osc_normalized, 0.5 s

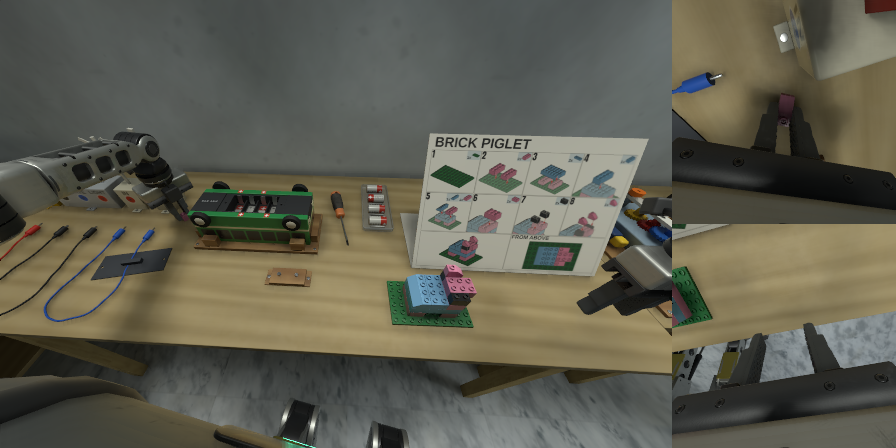R 350 -360 131, 0 0 -100, 18 -98 0, 46. L 480 549 20, 3 6 -100, 93 -38 0, 15. Base. Head 12 46. Camera 118 17 467, 67 15 -72, 21 -98 0

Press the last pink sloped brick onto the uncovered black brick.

[0.000, 0.000, 0.000, 0.000, 0.000, 0.000, 0.17, 0.001, -0.001, 0.154, 0.000, 0.000, -0.028, 1.00, 0.000, 0.000, 0.000, 0.000, 0.000]
